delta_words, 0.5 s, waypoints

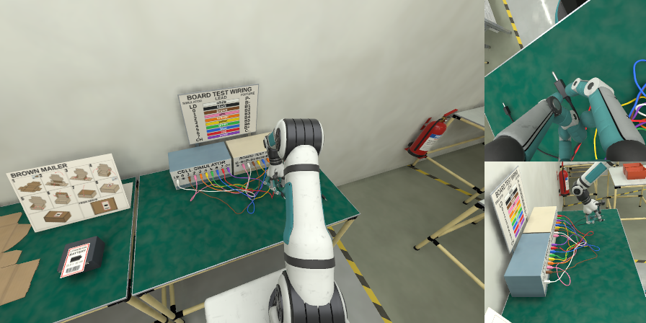R 190 753 587, 20 87 -45, -36 50 79, 39, tips 0 28 100, 11 -2 144, 16 22 109, -16 22 108, -12 -2 144. Base. Camera 1731, 0 68 73, 100 0 0

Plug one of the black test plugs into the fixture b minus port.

R left 39 away 30 tipaway 7 cw 44 tipright 1 open 1t500501500i487501493m500500500r500500500l513501492 B500500500
